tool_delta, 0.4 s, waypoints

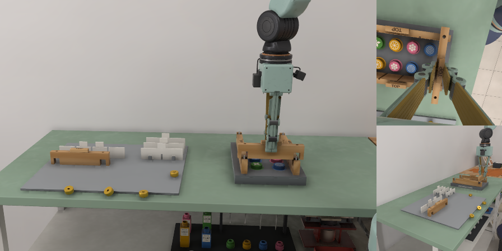R 245 407 1170, 0 100 0, -5 0 -100, 17. Base. Camera 530, 0 29 96, 100 0 0

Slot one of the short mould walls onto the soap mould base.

R500500510500500500490 B500500500
